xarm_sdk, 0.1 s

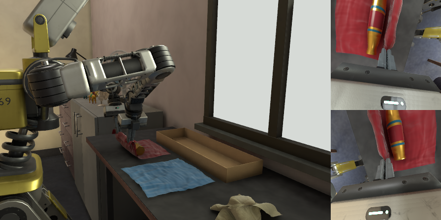R 367 124 80, 0 35 -94, 100 1 0, 2. L 366 282 80, 0 -34 -94, -100 -1 0, 2. Base. Camera -2 -935 414, 44 88 -18, 89 -45 1
right.set_servo_cartesian([367.2, 124.5, 79.8, 179.8, -20.3, 90.4])
right.set_gripper_position(17)
left.set_servo_cartesian([366.1, 282.3, 79.8, -179.9, -20.0, -89.7])
left.set_gripper_position(17)
base.move(0.0, 0.0, 0.0)

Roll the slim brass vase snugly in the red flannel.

right.set_servo_cartesian([401.8, 125.1, 81.8, 179.9, -20.3, 90.4])
right.set_gripper_position(34)
left.set_servo_cartesian([400.8, 282.9, 81.8, -179.9, -20.0, -89.7])
left.set_gripper_position(32)
base.move(-0.1, 0.0, 0.0)
